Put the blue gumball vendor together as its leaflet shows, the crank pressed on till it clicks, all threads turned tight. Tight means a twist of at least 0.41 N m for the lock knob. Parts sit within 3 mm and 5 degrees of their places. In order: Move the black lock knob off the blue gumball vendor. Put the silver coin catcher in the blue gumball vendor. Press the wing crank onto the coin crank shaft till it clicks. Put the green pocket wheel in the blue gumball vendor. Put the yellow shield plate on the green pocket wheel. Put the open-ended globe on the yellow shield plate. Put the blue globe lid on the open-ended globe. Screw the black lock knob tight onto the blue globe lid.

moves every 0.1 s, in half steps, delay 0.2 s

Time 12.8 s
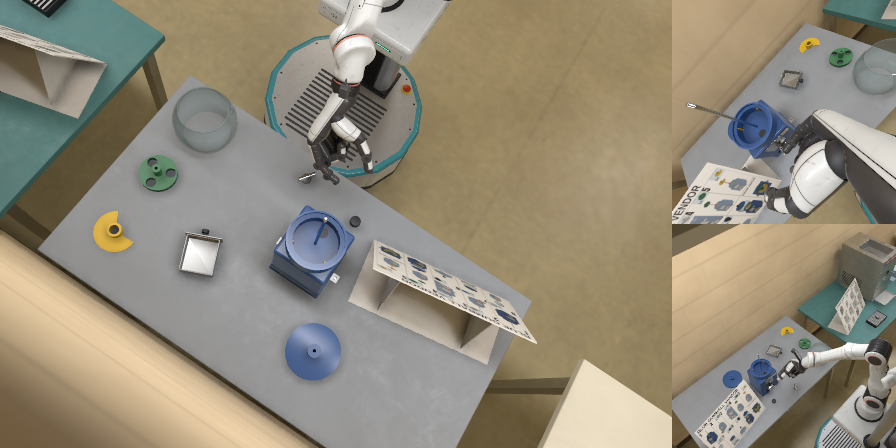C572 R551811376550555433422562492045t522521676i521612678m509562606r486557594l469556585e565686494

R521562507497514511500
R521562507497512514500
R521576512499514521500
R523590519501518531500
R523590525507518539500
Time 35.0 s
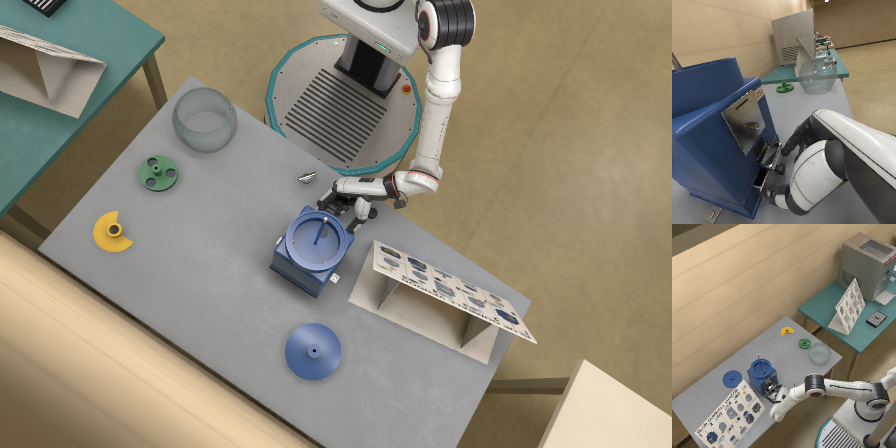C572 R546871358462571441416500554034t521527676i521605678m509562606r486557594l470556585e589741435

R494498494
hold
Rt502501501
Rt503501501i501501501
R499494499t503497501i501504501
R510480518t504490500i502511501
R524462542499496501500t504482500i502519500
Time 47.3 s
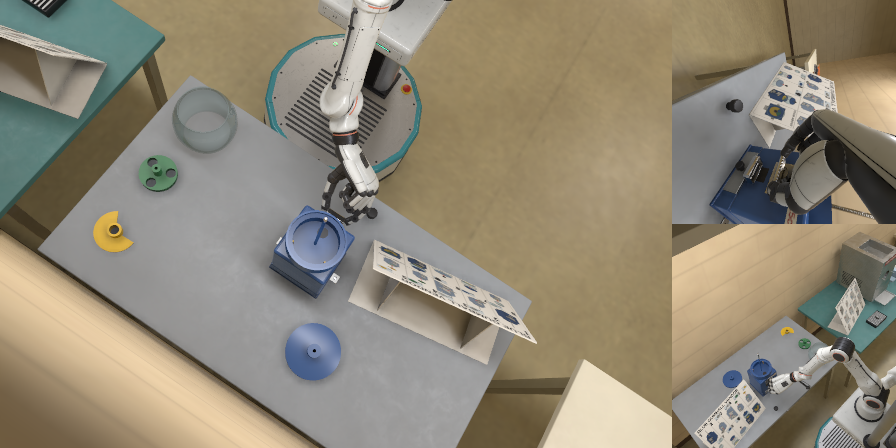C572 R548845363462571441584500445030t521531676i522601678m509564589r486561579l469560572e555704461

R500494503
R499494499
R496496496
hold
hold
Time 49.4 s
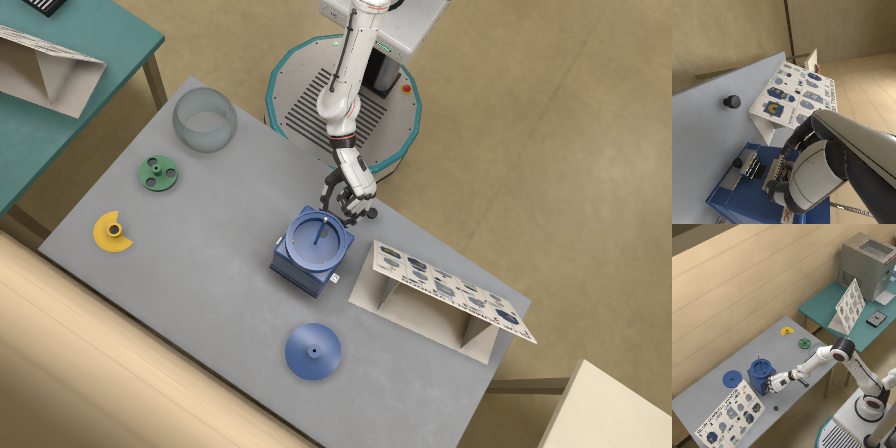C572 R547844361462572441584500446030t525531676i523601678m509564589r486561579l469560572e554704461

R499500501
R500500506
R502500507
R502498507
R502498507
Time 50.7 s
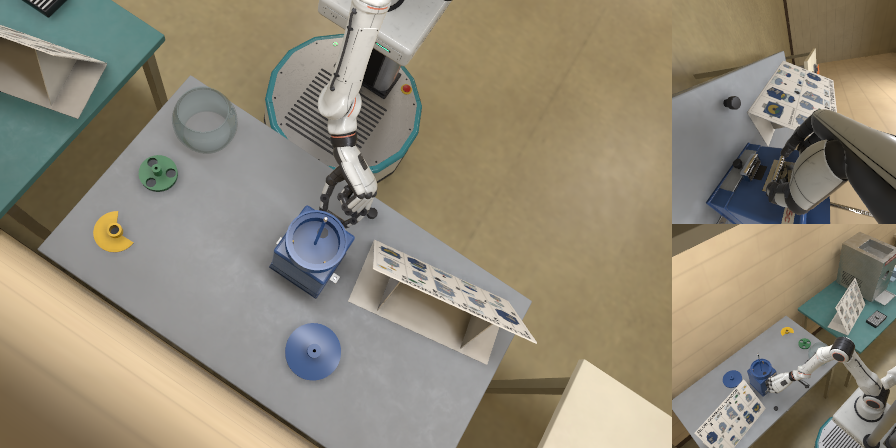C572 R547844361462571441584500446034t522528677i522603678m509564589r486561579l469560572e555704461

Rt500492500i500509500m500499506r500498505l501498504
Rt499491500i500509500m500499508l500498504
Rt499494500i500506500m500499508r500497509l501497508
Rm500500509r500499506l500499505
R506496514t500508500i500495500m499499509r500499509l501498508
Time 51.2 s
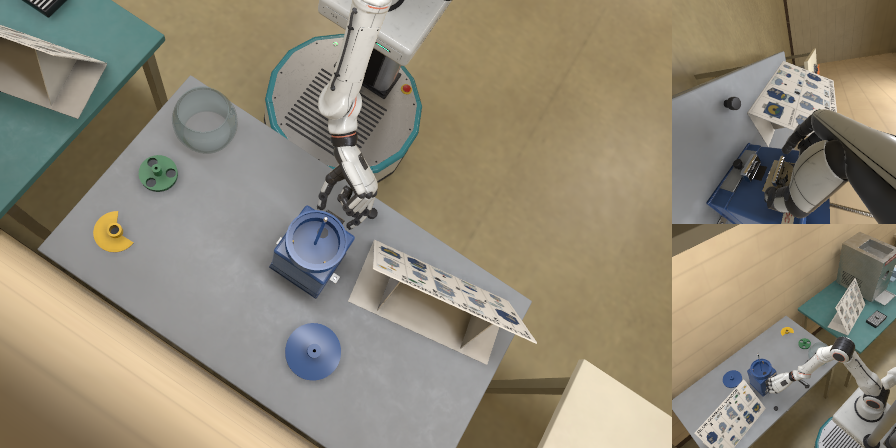C572 R548844361462571441584500446047t521519677i521613678m509562598r486558587l469556579e555704461

R522490538t500507500l501499505
R527488559501506496500t500506500i500495500
R517488569504518487500t500503500i500497500
R489492564507528479500t501514498i501485498m500500497r500500497l501501498
R448498558511538471500t500502500i500497500m500501500r500499500l501500500
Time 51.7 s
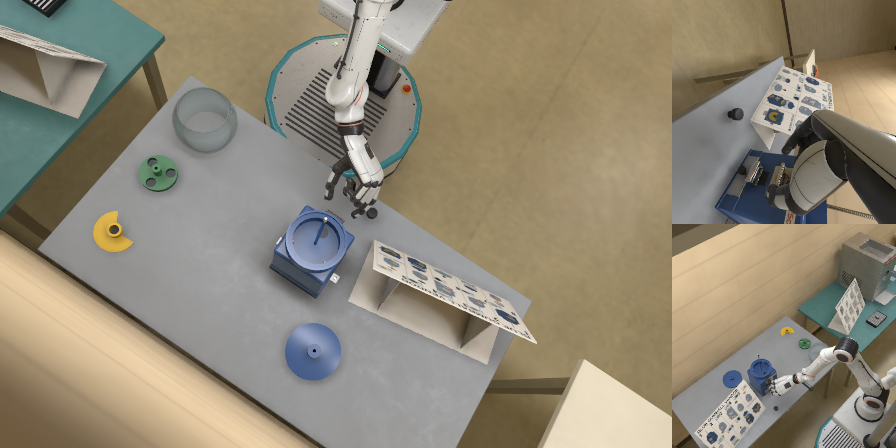C572 R552842372462573444581497441036t521527677i522607678m508561605r486557594l470555585e558699467

R412504551512544467500t499498500i499501500
R395506543511542469500t499493501r500500501l500500501
R389508544511540471500
R386510546511538471500
R391510551511538474500
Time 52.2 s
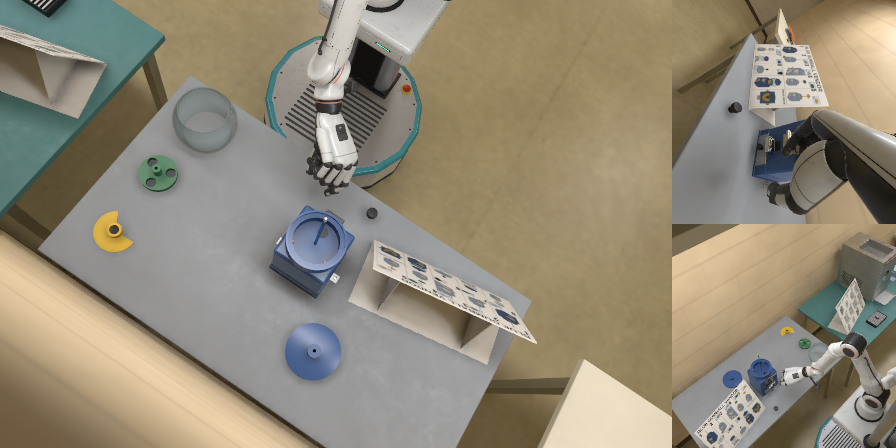C572 R530844386468588465551485416034t521528677i521605678m508562605r486557594l470556584e549697474

R395510557511538474500
R414508556509534479500
R433506550508528483500
R458504538505520489500
R482500519504510496500
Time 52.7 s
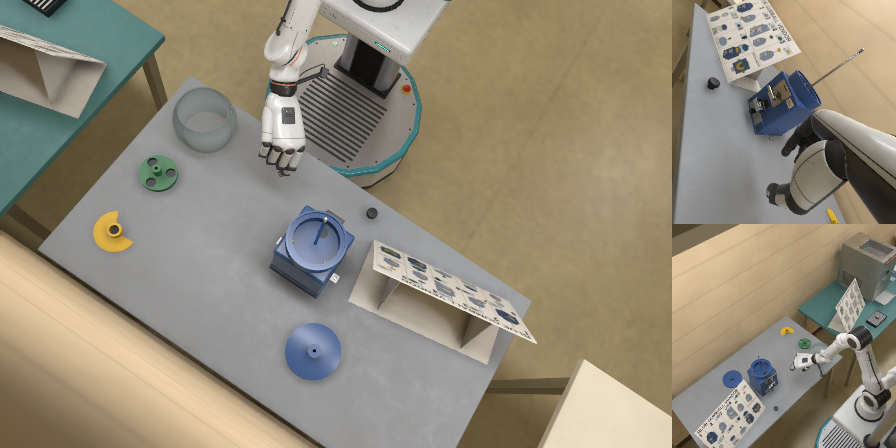C572 R505848402483597481517484403034t521528677i521605678m508562605r486557594l470556584e537698480

R497498506
hold
hold
hold
hold
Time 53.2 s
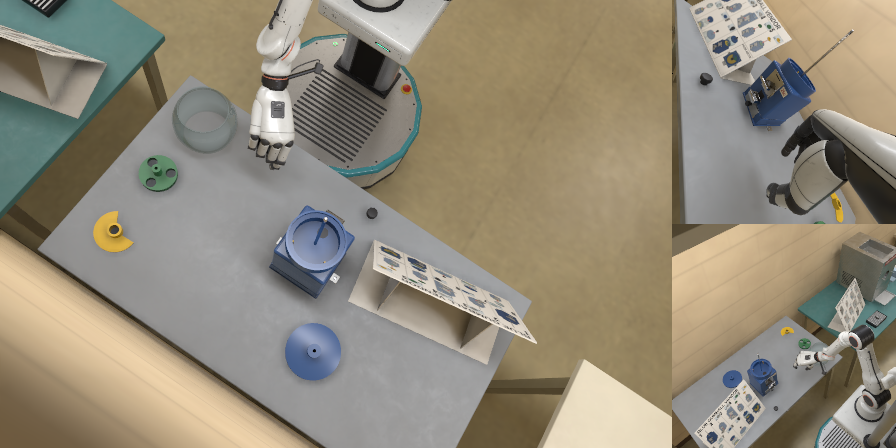C572 R504848404483597483514485402034t521528677i521605678m508562605r486557594l470556584e537698481

R500498500
hold
hold
R501500501
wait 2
B506498500
B517494500
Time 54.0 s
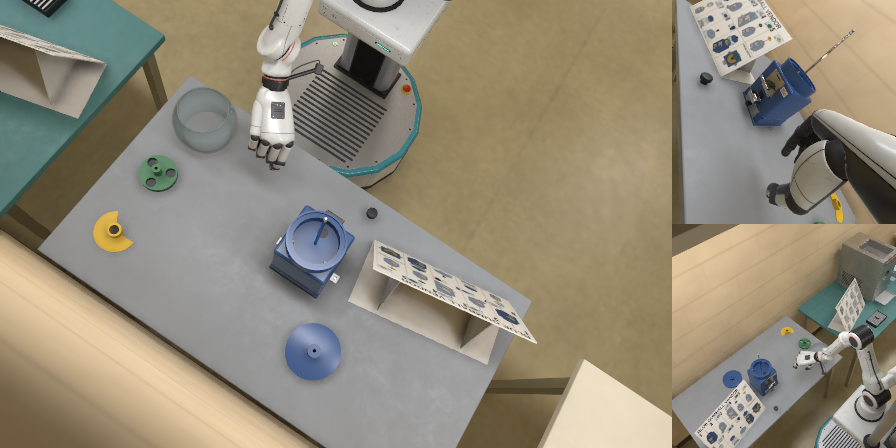C572 R504848403483597483514485402034t521528677i521605678m508562605r486557594l470556584e537698481

B531489500
B542484500
B551481500
B555479500
B557479500
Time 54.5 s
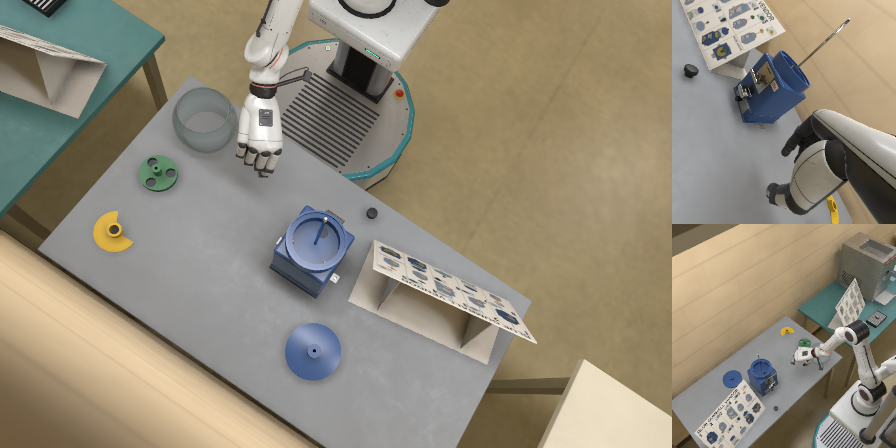C572 R491848394482597482515485402034t521528677i521605678m508562605r486557594l470556584e522698469

B555479500
B552481500
B543484500
B534487500
B521492500
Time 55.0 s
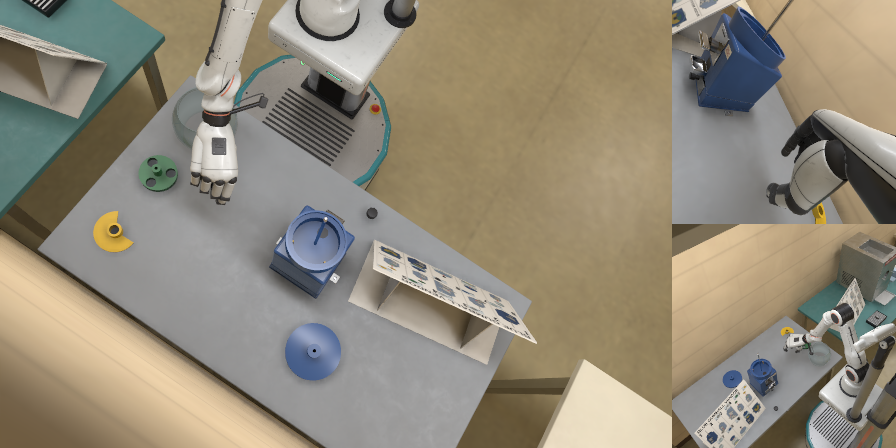C572 R466848375483597483514485402034t521528677i521605678m508562605r486557594l470556584e498698451

R503496503
hold
hold
hold
hold
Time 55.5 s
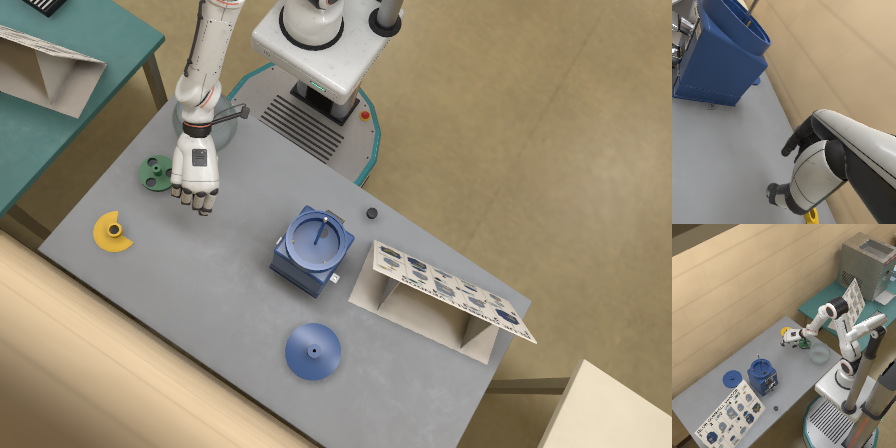C572 R461848371483597483514485402034t521528677i521605678m508562605r486557594l470556584e494697448

hold
hold
R476502519498512490500
R450508535498524479500
R426514551498534470500
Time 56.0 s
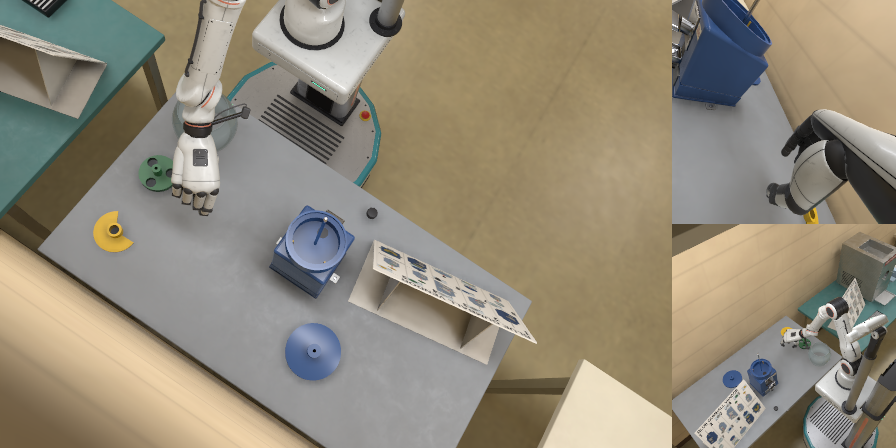C572 R460848370483597483514485402034t521528677i521605678m508562605r486557594l470556585e492698448

R416516558496538466500
R411518564495542465500
R408518564496544463500
R410518566496544463500
R411518564498542465500
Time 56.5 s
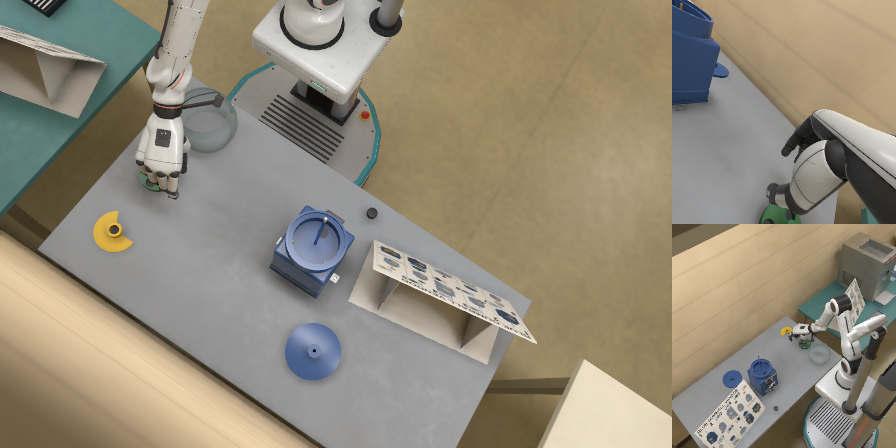C572 R437853387511597480470484406034t521528677i521605678m508562605r486557594l470556585e476704455

R415518563498542465500
R418516560498540468500
R435512548498532476500
R451510536500524483500
R475504520501514490500
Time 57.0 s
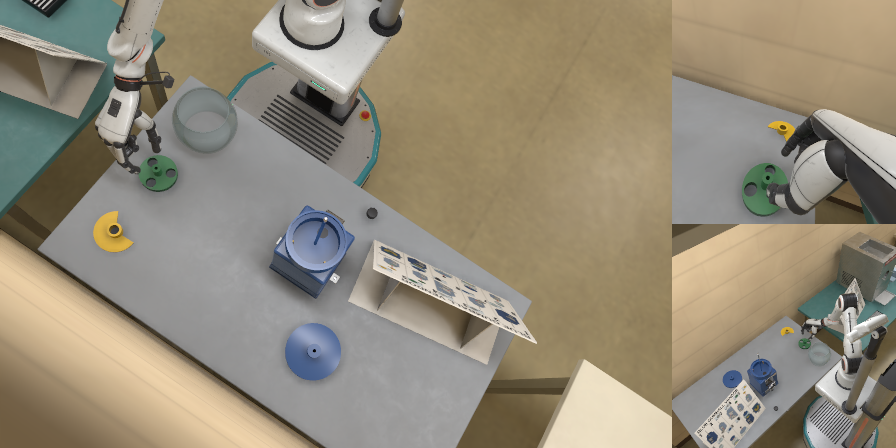C572 R418857401531590470438496422034t521528677i521605678m508562605r486557594l470556585e462714465

hold
R501498499
hold
R507500498t500505500i500498500
R528510488t500507500i500495500
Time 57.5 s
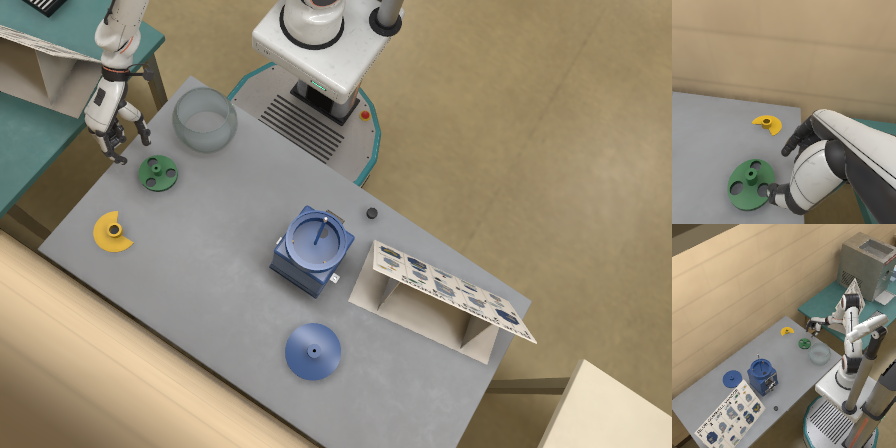C572 R413858405535588467431500428034t521528677i521605678m508562605r486557594l470556585e461715466

R549522475
R555530472501500501500t500505500i500495500
R545530476t500504500i500495500
R534530482t500504500i500495500
R524528487499502501500t500504500i500495500
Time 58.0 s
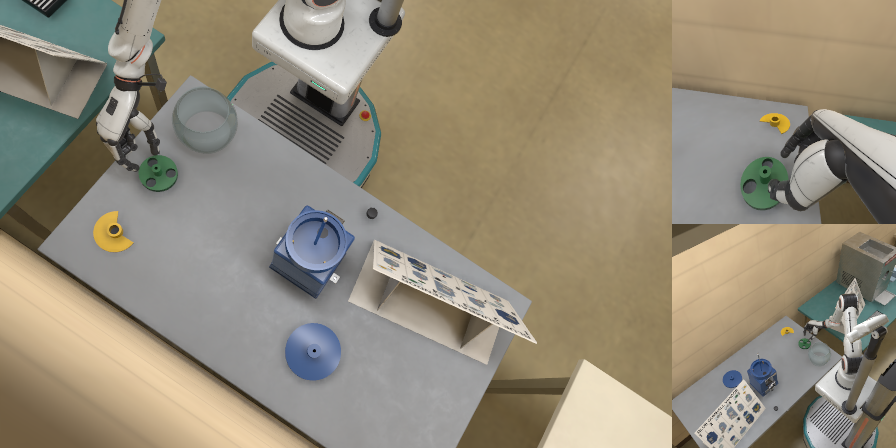C572 R423864399534589468431500428023t521536677i522599678m508562605r486557594l470556584e461716461

R513518493t500504500i499495500
Rt500505500i499495500
Rt500505500i500495500
Rt500504500i501494500
Rt500504500i501494500
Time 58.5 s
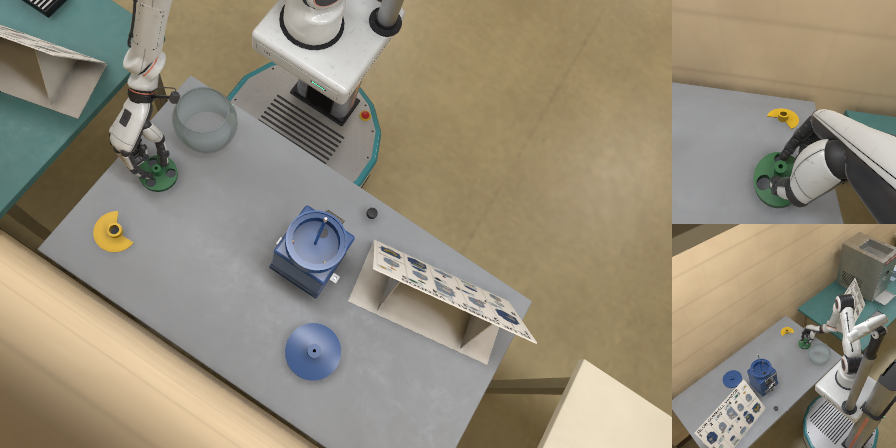C572 R426869397533589467430500428014t522542677i521593678m509562605r486557594l470556585e460719459

Rt500505500i501494500
Rt500505500i500494500
Rt500505498i500494498
Rt501515495i502484494m500500496r500500497l500500497
Rt502525491i504476490r500500496l501500496
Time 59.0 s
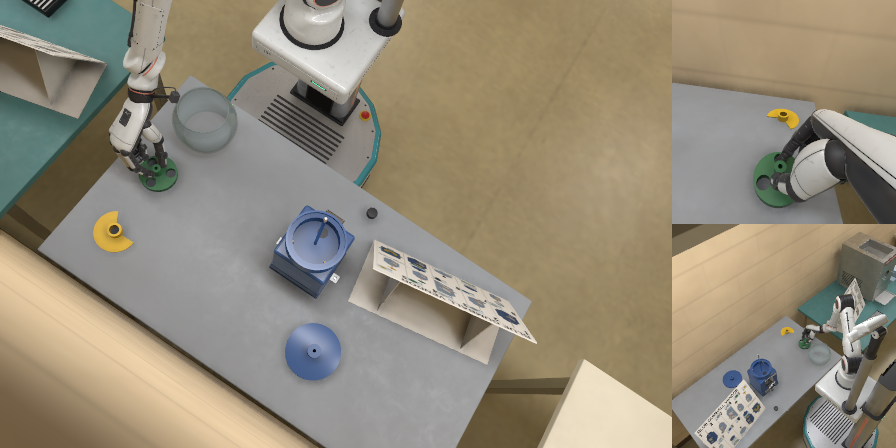C572 R426869397533589467430499428007t522546677i522586679m508562605r486557594l470556585e460719459

Rt503527490i504475490m500500495r500500496l501501496
Rt503528490i504475490m500500496r500500496l501501496
R500492500m500500496r500500496
R501470499t504527491m500500496r500501496l501501497
R504444498503500500500m500500496r500501496l500501497
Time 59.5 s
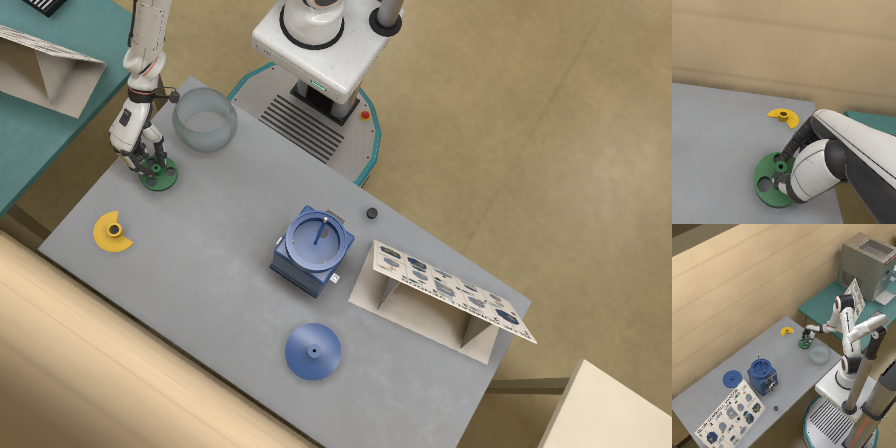C572 R426869397533589467430500428005t521548676i522585678m509563599r486557588l470557579e460718459

R513426493510506501500m500500496r500501496l500501497
R519418483517514502500m500500496r500501496l500501497
R531408474523520505500m500500496l500501497
R539404468524524509500m500500496r499502498
R546402464521528512500m500501496r499502498
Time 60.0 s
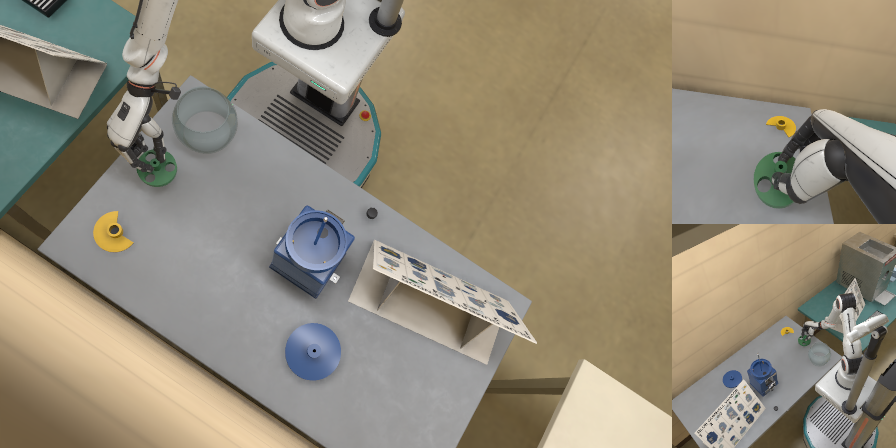C572 R429850394529592474424505436005t520548676i522585678m509563593r486558581l469559574e479701459

R550404462520528514500
R542424471514522511500
R525460485507510507500
R513492495
R506506500501500499500
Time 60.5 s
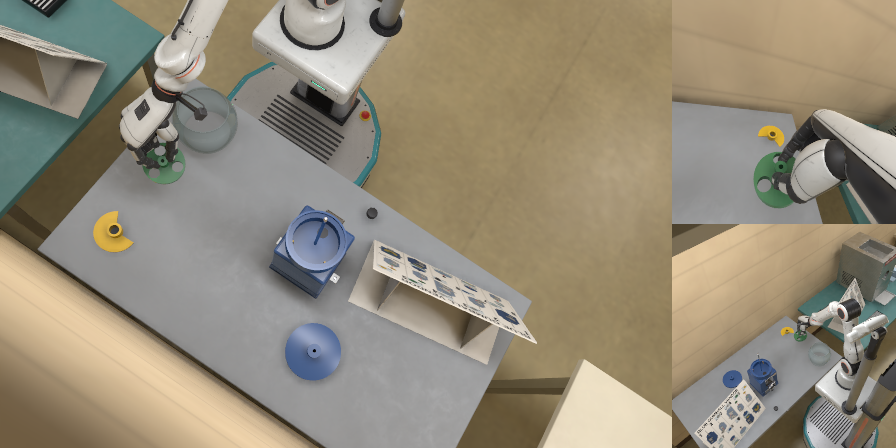C572 R438828386514598483411505455006t520548676i522585678m509564589r486560580l469559573e506688464

hold
hold
hold
hold
hold
R525478494501506501500
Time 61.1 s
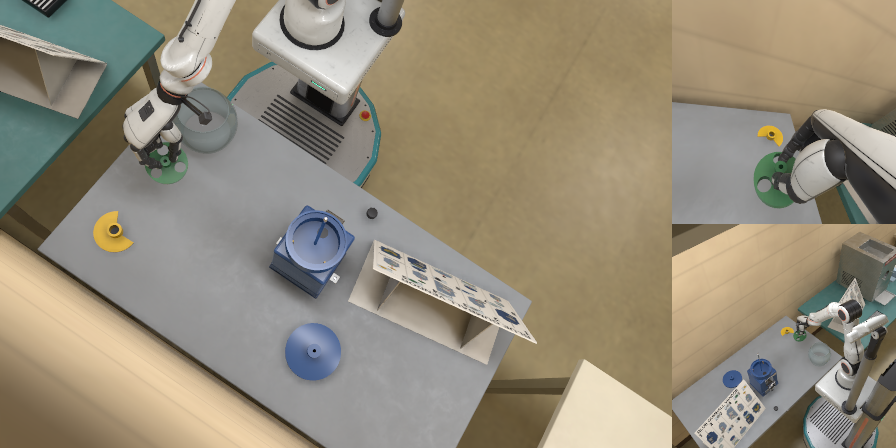C572 R439829386515598483411506455006t520548676i522585678m509564589r486560580l469559573e506688464

R552454483507514504500
R573432473507522507500
R587426467507528507500t505527491i504475491r500501499
R595426464507530507500
R598426461506532506500
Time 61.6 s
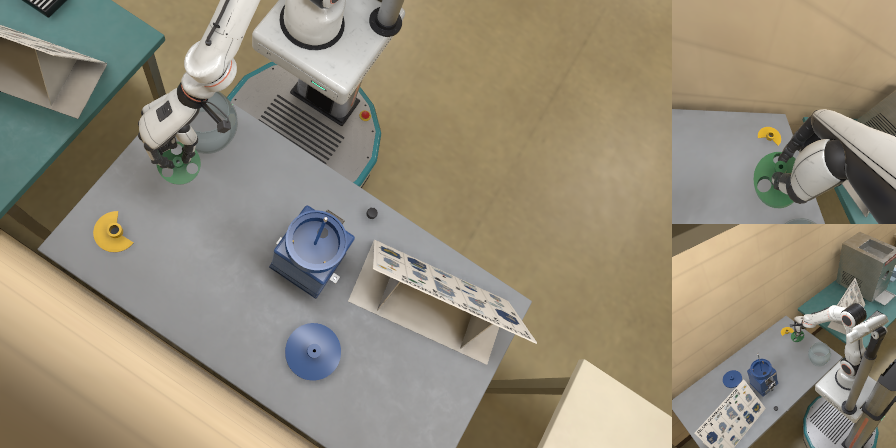C572 R452816381508599485405503469006t520548676i522585678m509564589r486560580l469559572e519684471

R595428461503534506500
R597430460499536504500
R597430460496540504500
R600430460494542506500
R598432461492544506500
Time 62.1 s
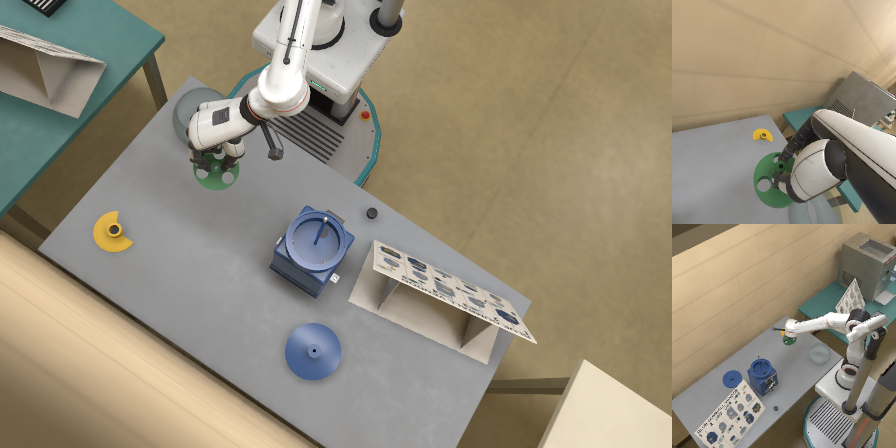C572 R480794370493598483401494508005t521548676i522585678m509564589r486561580l469559572e526683473

R598432464486546506500
R600430465482550507500
R600430468479552508500
R594434474476550505500
R587438478475548503500
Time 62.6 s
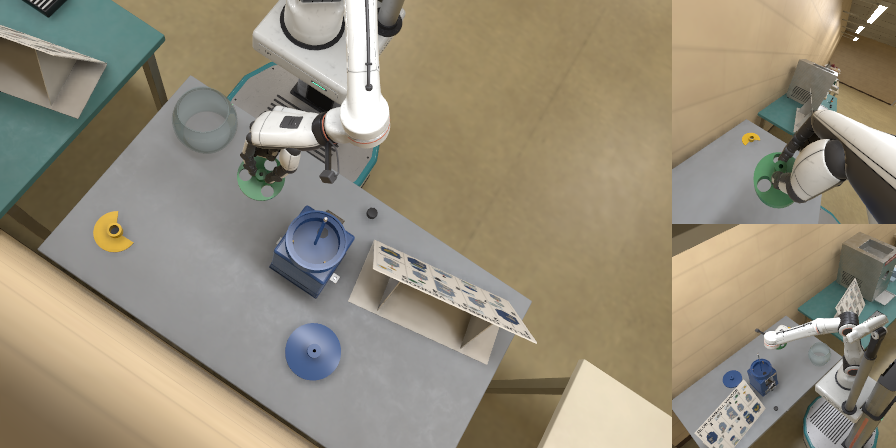C572 R506776360475593474415492553005t521548676i522585678m509564589r486561580l469559572e531686460

R570448484477538501500
R551462490483528500500
R525480497490516499500
R508494500
hold
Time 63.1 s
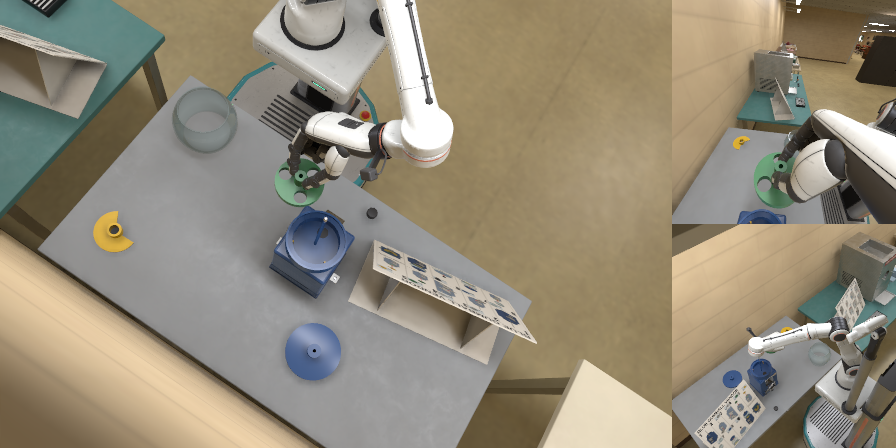C572 R519766356466588469433501574005t521548676i522585678m509564589r486561580l469559572e537689452

hold
hold
hold
R497496503
R496496504
hold
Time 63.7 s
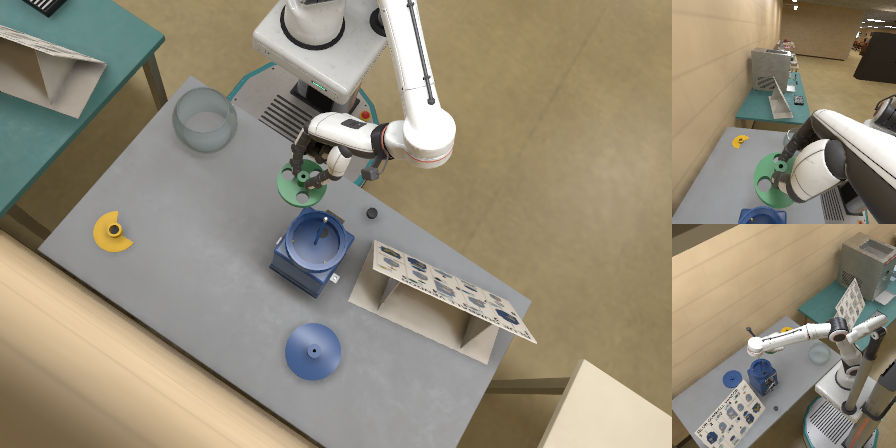C572 R519765356466589468433501574005t521548676i522585678m509564589r486561580l469559572e537689452

hold
R499498501
hold
R507498493
R519498477500502500500
R530500463501504501500
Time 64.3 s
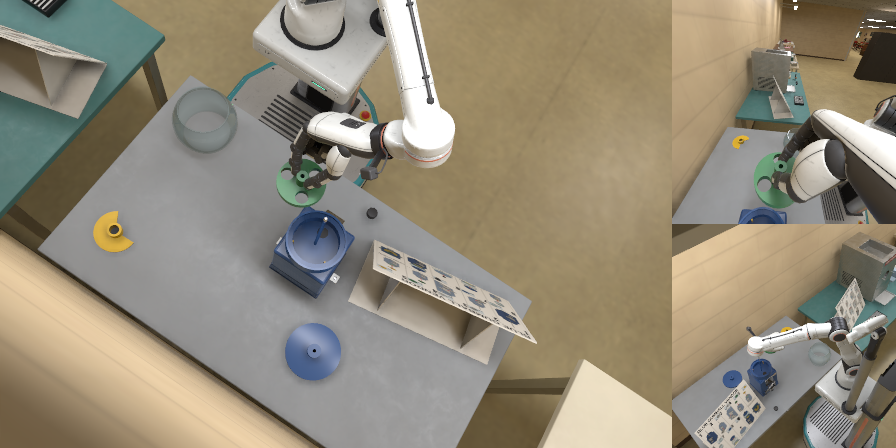C572 R520765355466589468433501574005t521548676i522585678m509564589r486561580l469559572e537690451

R533500457501506501500
R534500455499506501500
R533498457499504501500
R530498460500504500500
R526498467500504500500
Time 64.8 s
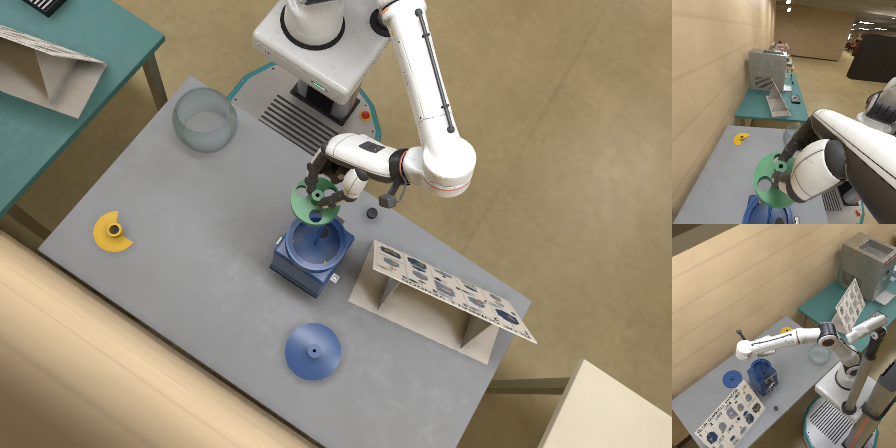C572 R529765344463589471437499578005t521548676i522585678m509564589r486561580l469559572e543698437

R518500478
R508502491
R500504500
R499506504
R499510504
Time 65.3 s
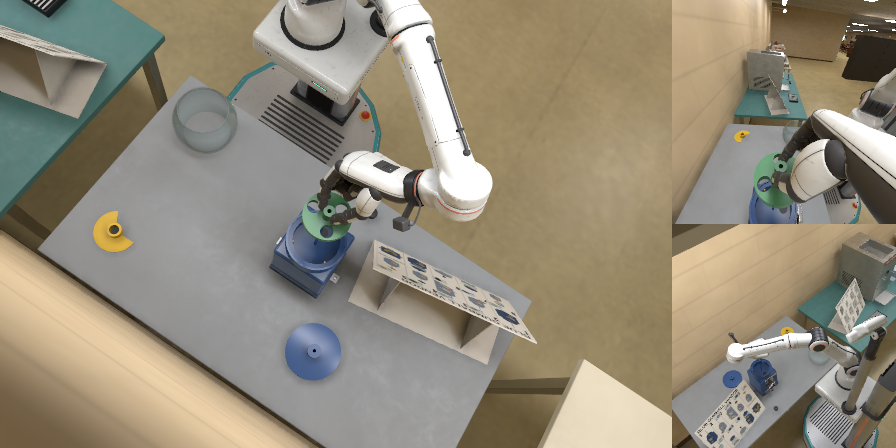C572 R533767338463589472439499579005t521548676i522585678m509564589r486561580l469559572e546703430

R500514503
R499510501
hold
R499498504
hold
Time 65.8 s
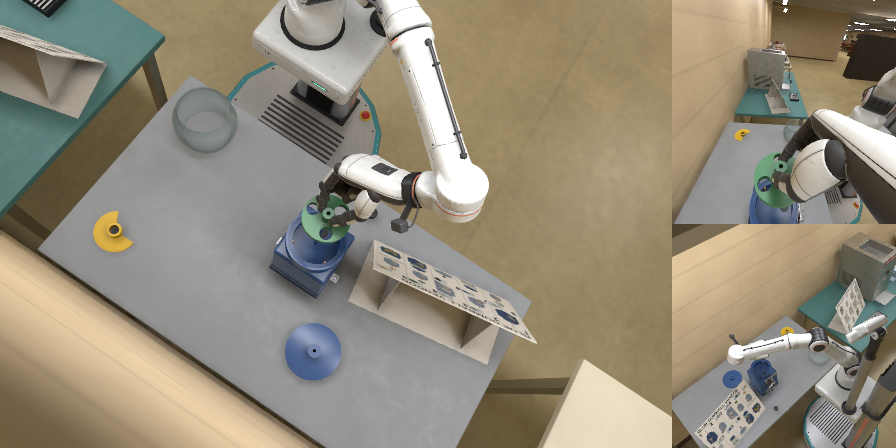C572 R533769338463589472438499579005t521548676i522585678m509564589r486561580l469559572e546703430

hold
R499504501
R499510501
R499514501
R499512501
hold
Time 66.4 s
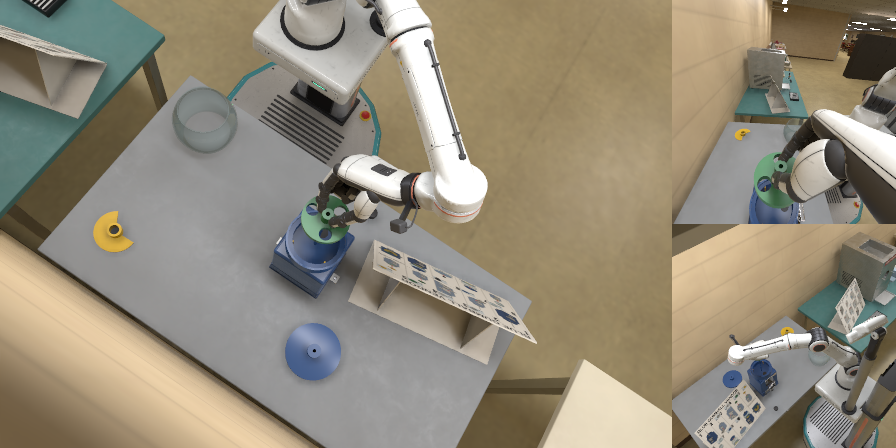C572 R533771338463589472438499579005t521548676i522585678m509564589r486561580l469559572e546704430

hold
hold
hold
R499532504
R497568503
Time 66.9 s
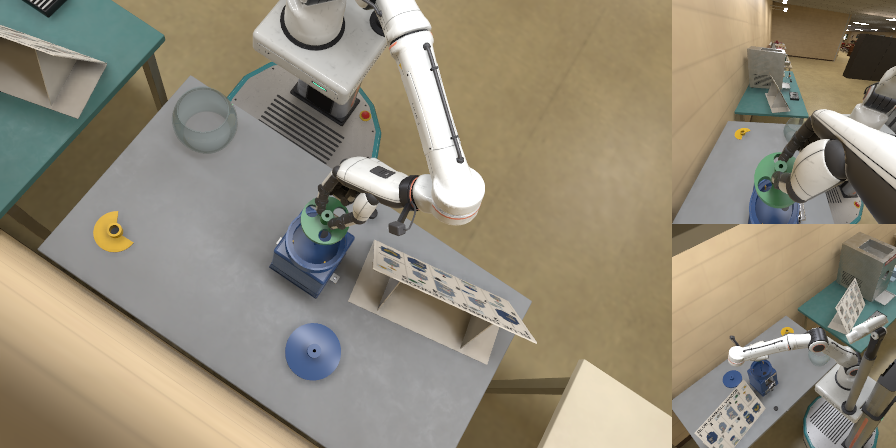C572 R533773338463589472438499579005t521548676i522586678m509564589r486561580l469559572e546704429

R499592501
R499594501t506525491i505473490
R497598503
R497596503
R499594501
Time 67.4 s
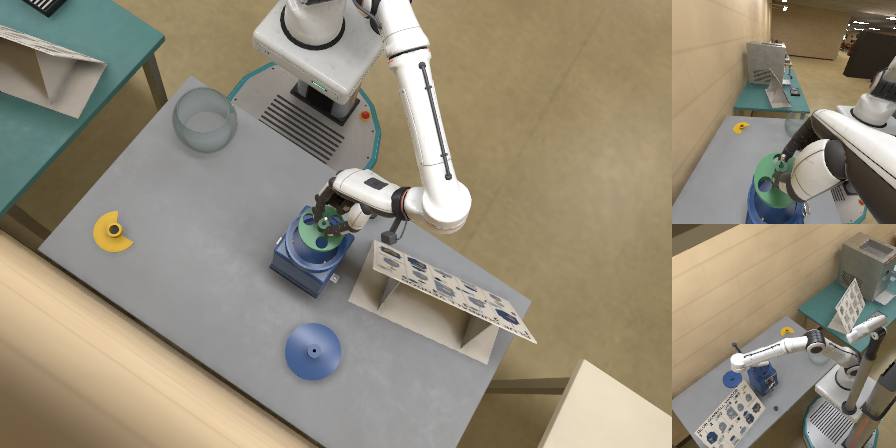C572 R533796338462588472439498579005t521549676i523586678m509564589r486561580l469559572e548709425

R499592501
R496572502
R496550502
R496534502
R496524502
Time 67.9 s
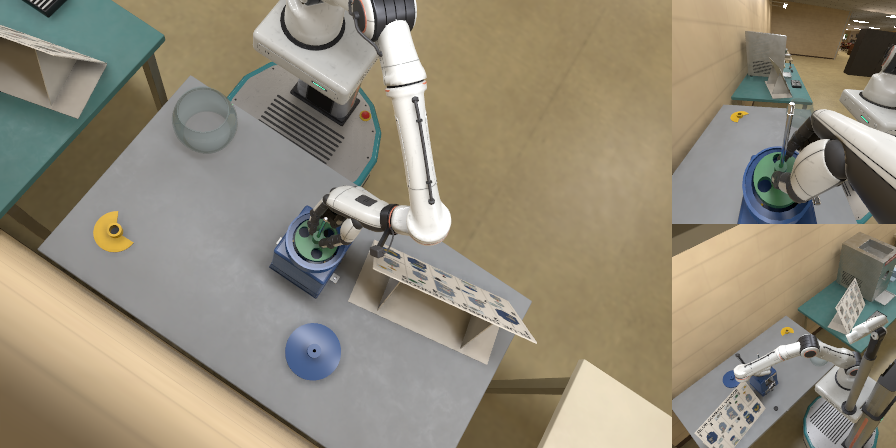C572 R533817338462588472439499579005t521549676i523586678m509564589r486561580l469559572e550716419

R497510500
hold
hold
R497498500500500500500t504519494i502479493
Rt502506498i501493498
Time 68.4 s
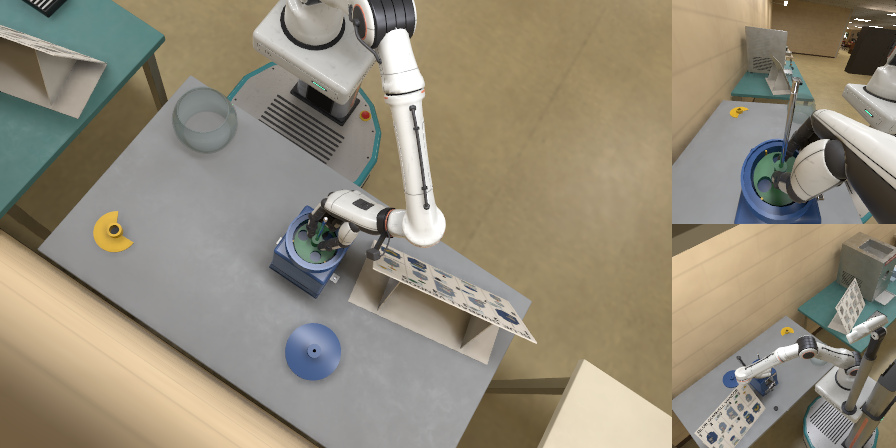C572 R533821338463588472439499579006t521548676i523586678m509564589r486561580l469559572e550717418

R499498501t500499500i500501500
Rt500499500
Rt500498500i500501500
Rt501498500i500502500
Rt501494500i500505500m500499502r500499502l500499502
Rt501490500i499510499m500501505r500496504l501497504
Rt500492500i499508499m500499507r500498508l501498507
Ri499504499m500498511r500499506l501499505
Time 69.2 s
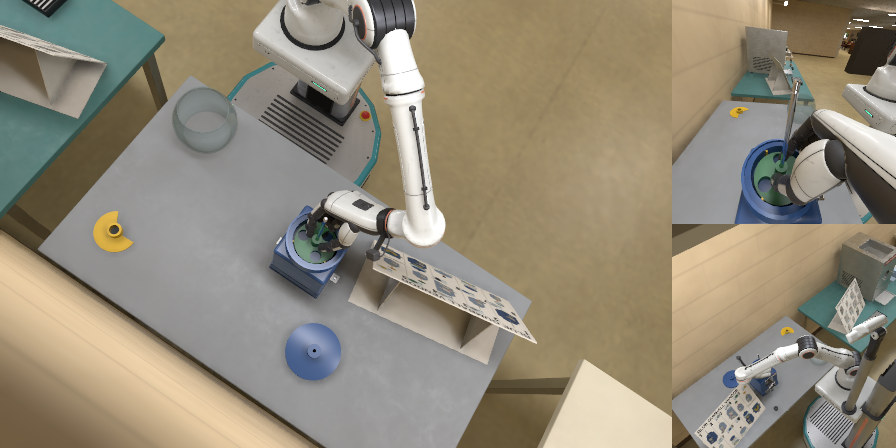C572 R533822338463589472438499579013t522543676i523591679m509564590r486560581l469558573e550717418

R500492503t500497500i499501500r500500504l500499503
R507468510t500492500i499506500m500501505r500500503l500500502
R517440519t500487500i500512500m500500503r500500503l500500502
R523422531t500487500i500512500m500500503r500500503l501500502
R521420545500502500500i500508500r500500503l501500502
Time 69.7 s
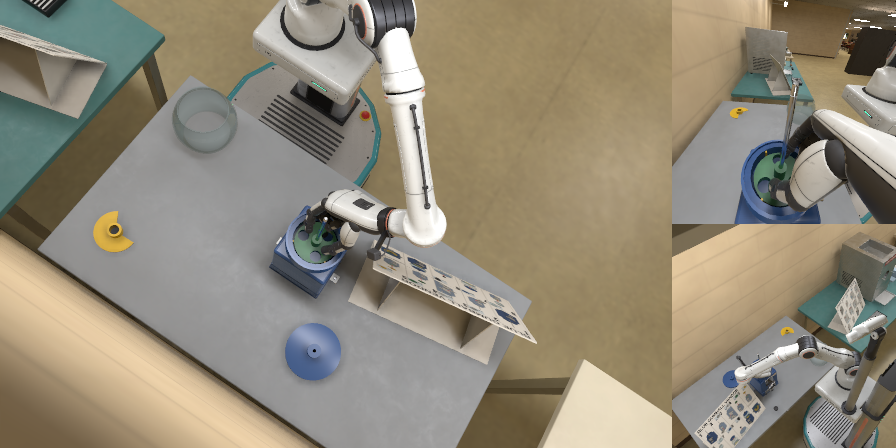C572 R535815340463588472438499579033t521529676i522604678m509563602r486558590l469556581e550713421

R504424568500504500500m500500502r500500503l501500503
R481436584500506500500
R442466581503508500500
R410496569503510500500
R389524549503508500500
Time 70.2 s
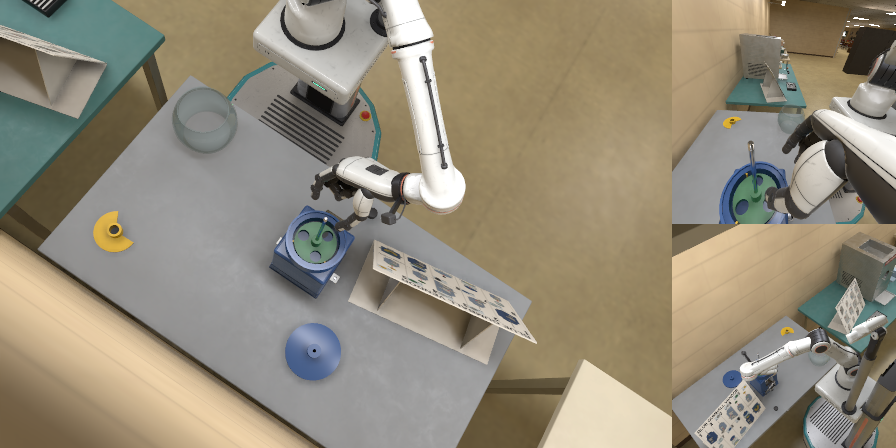C572 R534798355463588471440501580044t521521676i522612678m509562605r486558593l470556584e545698437

R389540532503506500500
R387550522503506500500
R387554514501506501500
R388556510500506500500
R393560508
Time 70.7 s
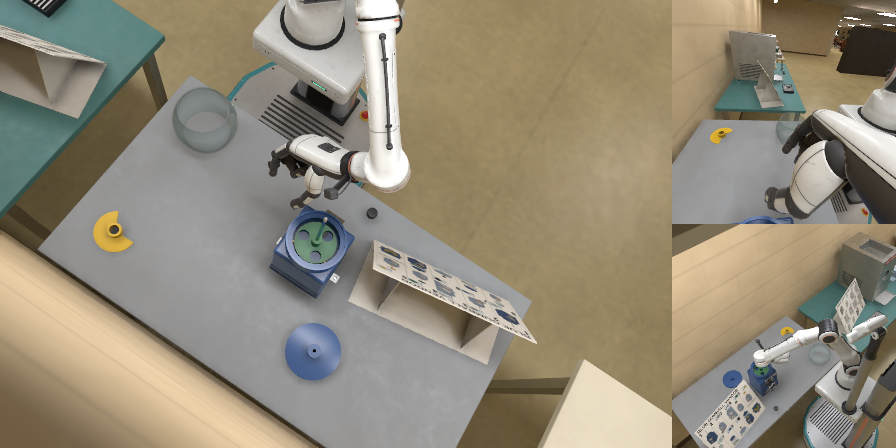C572 R502809365462589475445500583044t522521676i522612678m509562606r486558593l470556584e535695439

R393560505500504500500
R391562504501504501500
R391562501
R394562501500502500500
R391564501499504499500
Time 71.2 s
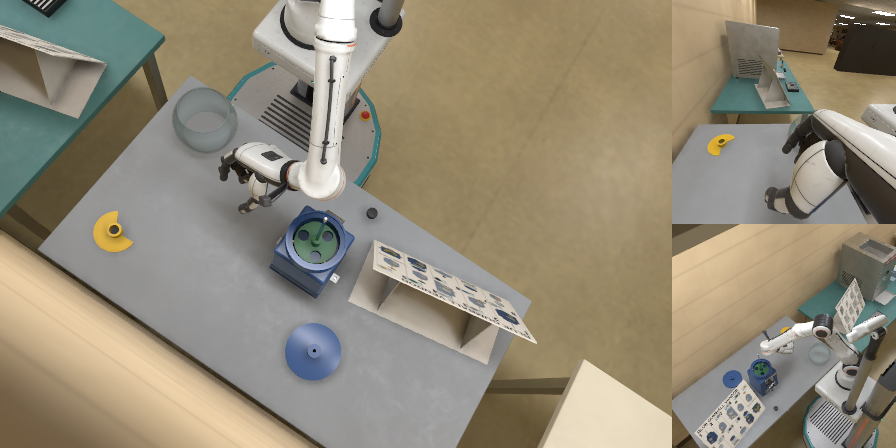C572 R474826365462589477447499585044t521521676i522612678m509562606r486558593l470556584e524701430

R392564500
R392566500499502501500
R395564500499502501500
R394566498499502501500
R395564497500502500500
